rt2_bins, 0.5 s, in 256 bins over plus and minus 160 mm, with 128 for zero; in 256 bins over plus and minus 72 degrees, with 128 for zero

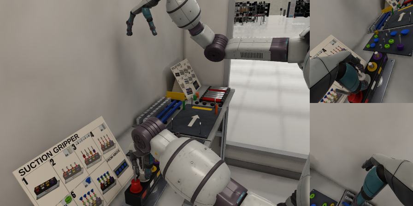R 836 -52 582, 0 0 -100, 100 0 0, 119, tips 21 -14 152, 30 130 154, 6 130 155. L 628 396 110, 0 -1 -100, -81 58 0, 23, tips 28 -35 154, 35 -83 156, 7 -74 153. Base. Camera 262 1032 670, 40 -84 -36, -91 -42 -4

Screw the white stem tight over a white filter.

0 128 128 128 128 128 128 0 128 128 128 128 128 128 128 128 128 128 128 128 128 128 128 169 122 134 129 127 125 128 129 117 129 128 128 128
